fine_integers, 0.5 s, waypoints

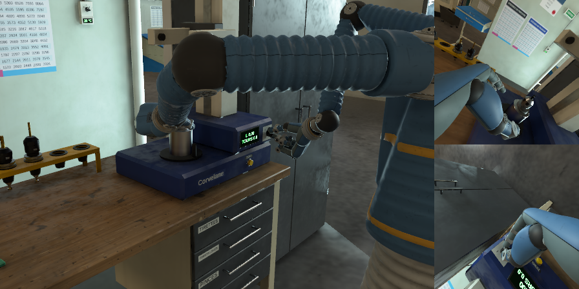R 715 -227 153, 100 0 0, 0 -43 -91, 0, tips 24 58 197, 30 92 201, 11 72 101, -19 69 90. L 831 248 268, 30 -84 -46, -94 -35 3, 74, tips 26 -6 198, 26 -143 200, 11 -70 119, -19 -64 107. Camera -203 1181 636, 63 -71 -31, -75 -66 1
71523,-22690,15302,-15269,9691,-15234,0,2420,5795,19733,3025,9198,20060,1111,7184,10134,-1925,6914,9037,83089,24780,26791,18694,-12752,11114,7399,2598,-630,19817,2631,-14265,19965,1058,-6972,11927,-1860,-6449,10660

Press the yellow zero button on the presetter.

67119,-20030,13891,-17206,8418,-15068,1268,2563,4810,19775,2847,10404,19964,1113,6932,10915,-1824,6534,10084,83074,24789,26787,18697,-12751,11109,7408,2608,-643,19821,2636,-14289,20002,1055,-6973,11942,-1859,-6449,10674
